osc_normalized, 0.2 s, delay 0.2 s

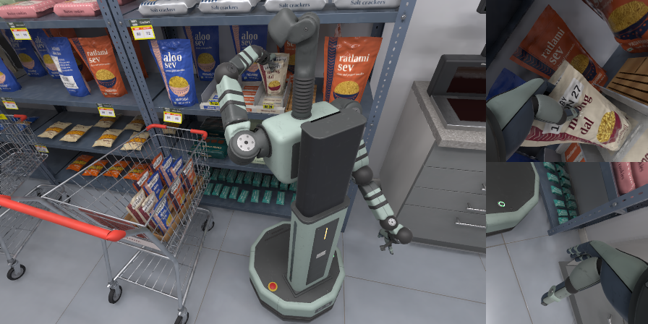R -214 -355 447, -19 -13 -97, 94 -30 -15, 81, tips 13 -10 103, 18 89 104, 3 90 105, -11 90 102. L 591 -195 1069, 23 -29 -93, -59 72 -37, 5, tips 13 -29 105, 18 -47 105, 3 -48 105, -11 -43 102. Base. Camera -583 460 1631, 70 -26 -67, -41 -91 -8

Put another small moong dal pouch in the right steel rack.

[0.000, 0.000, 0.000, 0.000, 0.000, 0.000, -1.00, 0.000, 0.000, 0.000, 0.000, 0.000, 0.000, 0.000, 0.000, 0.000, 0.000, 0.000, 0.000, 0.010, -0.027, -0.006, 0.000, 0.000, 0.000, 1.00, 0.000, 0.000, 0.000, 0.000, 0.000, 0.000, 0.000, 0.000, 0.000, 0.000, 0.000, 0.000, 0.000, 0.000, 0.000]
